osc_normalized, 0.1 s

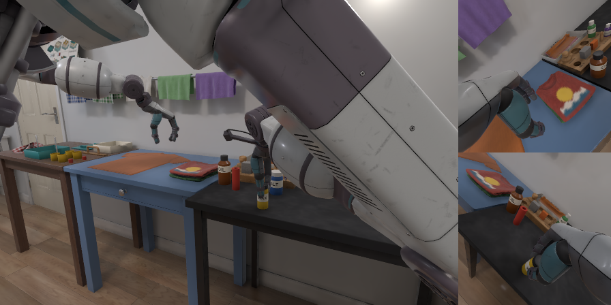R 551 -89 845, 0 -1 -100, 93 36 -1, 22, tips 21 35 153, 29 78 154, 6 79 154. L 633 433 956, 0 0 -100, -99 15 0, 60, tips 22 -18 153, 30 -98 154, 6 -98 154. Base. Camera -110 -418 1120, 81 55 -21, 56 -83 -1

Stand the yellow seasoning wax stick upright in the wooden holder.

[-0.001, 0.000, 0.049, 0.000, 0.000, 0.000, 0.87, 0.000, 0.000, 0.000, 0.000, 0.000, 0.000, 0.000, 0.000, 0.000, 0.000, 0.000, 0.000, 0.000, 0.000, 0.000, -0.02, 0.000, 0.000, 0.000, 0.000, 0.000, 0.000, 0.000, 0.000, 0.000, 0.000, 0.000, 0.000]
